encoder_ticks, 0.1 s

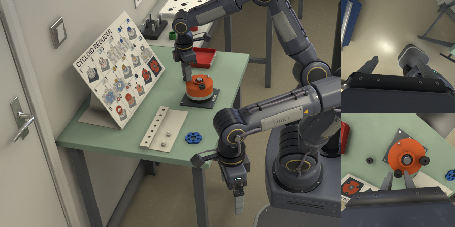R joints -21 33 -19 83 -11 68 152, 518 -191 102, 0 0 -100, -59 80 0, 31. L joints 7 -21 -27 105 -26 84 -4, 202 461 200, 0 0 -100, 47 -88 0, 110. Torso joints 405. Base. Camera -10 1367 1186, 29 -74 -61, -95 -30 -9
1809,2424,1831,2990,1928,2819,3783,31,2122,1805,1745,3237,1751,3002,2004,110,405,0,0,2048

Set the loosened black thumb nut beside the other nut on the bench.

1810,2425,1831,2991,1928,2818,3781,12,2122,1805,1746,3237,1751,3002,2004,110,405,0,0,2048
